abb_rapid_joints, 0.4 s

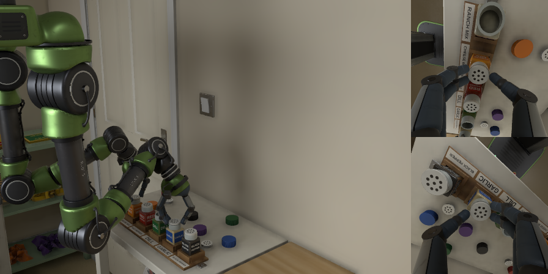R joints -24 -2 119 -37 -101 -121, 439 -131 953, -2 1 -100, -66 75 3, 35, tips 0 -26 145, 12 27 147, -12 26 146. L joints -20 -8 125 -16 -82 -157, 438 124 952, -2 0 -100, 99 10 -2, 35, tips 0 27 145, 12 -26 147, -12 -25 146. Torso joints 688. Base. Camera -296 -1220 1596, 60 75 -27, 78 -62 -1
T_ROB_R: MoveAbsJ [-23.9,-2.1,119.5,-37.4,-101.3,-120.8], vmax, fine, tool0;
T_ROB_R: g_MoveTo 35.2;
T_ROB_R: Set_thumb [0.0,-26.0,145.1];
T_ROB_R: Set_index [11.5,26.9,146.5];
T_ROB_R: Set_middle [-11.5,25.7,146.4];
T_ROB_L: MoveAbsJ [-20.0,-7.7,125.0,-16.4,-81.6,-157.0], vmax, fine, tool0;
T_ROB_L: g_MoveTo 35.3;
T_ROB_L: Set_thumb [0.0,26.5,145.1];
T_ROB_L: Set_index [11.5,-26.3,146.6];
T_ROB_L: Set_middle [-11.5,-25.5,146.3];
Set_torso [688.3];
Set_base [0.0,0.0,0.0];

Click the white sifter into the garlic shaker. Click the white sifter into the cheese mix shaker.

T_ROB_R: MoveAbsJ [-28.4,-2.6,122.6,-39.3,-105.8,-119.3], vmax, fine, tool0;
T_ROB_R: g_MoveTo 46.4;
T_ROB_R: Set_thumb [0.0,-31.7,145.1];
T_ROB_R: Set_index [11.5,31.9,146.5];
T_ROB_R: Set_middle [-11.5,31.6,146.4];
T_ROB_L: MoveAbsJ [-22.6,-10.8,130.3,-18.1,-84.0,-155.5], vmax, fine, tool0;
T_ROB_L: g_MoveTo 46.3;
T_ROB_L: Set_thumb [0.0,32.2,145.1];
T_ROB_L: Set_index [11.5,-31.3,146.5];
T_ROB_L: Set_middle [-11.5,-31.4,146.2];
Set_base [0.2,0.0,0.0];
